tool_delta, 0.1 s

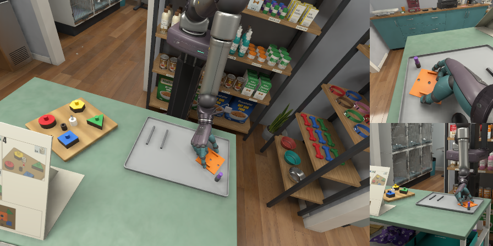R 236 611 405, 51 77 -39, -61 0 -79, 57, tips 15 -2 124, 15 96 125, 6 44 74, -10 40 66, -22 39 60. Base. Camera 633, 15 72 68, 98 -21 0

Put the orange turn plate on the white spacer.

R500500500500500500492t500505500i500495500m500500500r500501499l500500500 B500500500
